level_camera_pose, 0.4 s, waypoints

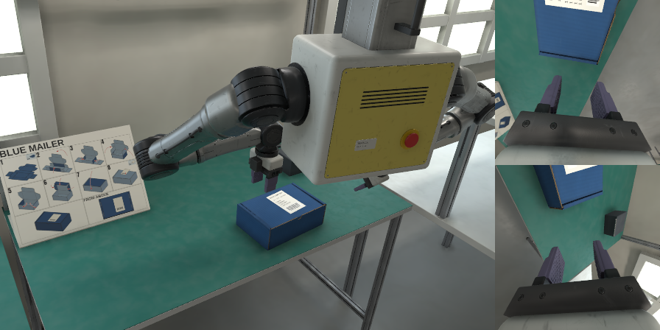R 398 727 1248, -41 75 51, -47 -66 59, 50. L 97 712 1169, 0 100 1, 62 1 -79, 50. Base. Camera 1733, 3 49 87, 100 -7 0
R599682562459575551453434559050 L524678542500600501562501421050 B500500500

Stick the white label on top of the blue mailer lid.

R600681563460576550452435560050 L522677541500600500562500421050
